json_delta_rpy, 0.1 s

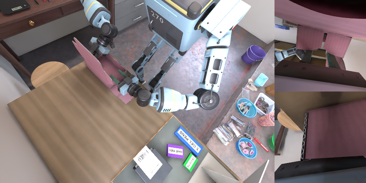R 506 -174 784, 66 -6 -75, -2 99 -10, 15. L 475 21 826, 1 -99 -13, 100 1 1, 45. Base. Camera 741 332 1448, -40 -23 -89, -71 69 15

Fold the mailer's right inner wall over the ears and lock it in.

{"right": {"position": {"x": -0.4, "y": 0.2, "z": -0.4}, "grip": 0.12}}
